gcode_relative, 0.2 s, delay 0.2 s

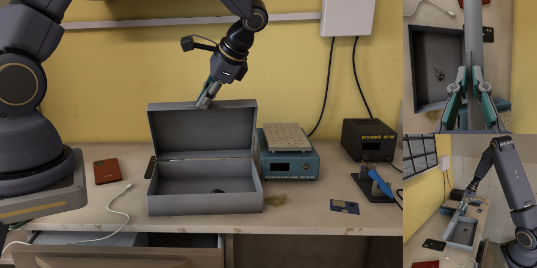R 465 211 244, -30 49 -82, 33 86 40, 8. Camera 206 -501 451, 31 88 -36, 94 -35 -4

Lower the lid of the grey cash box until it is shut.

G91 G1 X-8.3 Y-20.9 Z-15.5 A7.9 B-2.8 C-0.3 S0.0
